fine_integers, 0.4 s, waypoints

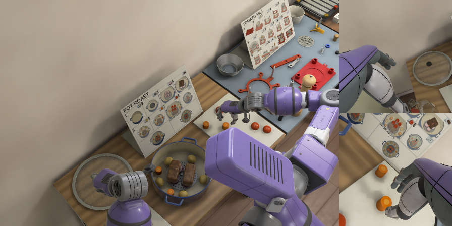R 443 -385 815, 0 -1 -100, 100 5 0, 39, tips 14 20 125, 24 74 125, 6 74 125, -10 40 66. L 499 275 1167, 0 0 -100, -100 0 0, 96, tips 15 12 123, 23 -106 124, 6 -106 125, -10 -40 67. Base. Camera 86 533 2196, 35 -47 -81, -81 -59 -1
44299,-38450,81522,21571,22776,-121,3928,1441,1996,12470,2363,7439,12525,590,7409,12519,-987,4042,6595,49862,27452,116745,-22218,22210,0,9600,1510,1230,12299,2320,-10555,12428,594,-10619,12530,-986,-3980,6654,0,0,0

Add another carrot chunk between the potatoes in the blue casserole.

44300,-38439,78018,21568,22761,-105,3927,1454,1955,12472,2360,7456,12523,587,7427,12516,-989,4056,6543,49860,27446,116744,-22216,22210,5,9600,1507,1203,12307,2258,-10567,12423,550,-10620,12530,-988,-3980,6644,-2,-26,-1
